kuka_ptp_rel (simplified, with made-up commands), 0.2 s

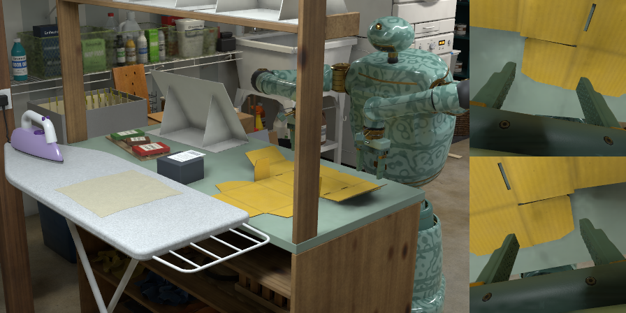R joints 103 43 -87 124 -124 109 49, 433 -146 875, -1 5 -100, -6 -100 -5, 76. L joints 128 43 -116 122 -103 83 46, 447 165 877, -1 -5 -100, -6 -100 5, 76. Torso joints 203. Base. Camera 2170 1444 1614, -63 -71 -31, -75 66 0

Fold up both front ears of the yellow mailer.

R: PTP_REL {A1 -1.85, A2 0.03, A3 -1.47, A4 -0.08, A5 -2.18, A6 -1.66, A7 0.20}
L: PTP_REL {A1 -2.29, A2 0.28, A3 -0.89, A4 -0.23, A5 -2.17, A6 -2.06, A7 1.40}
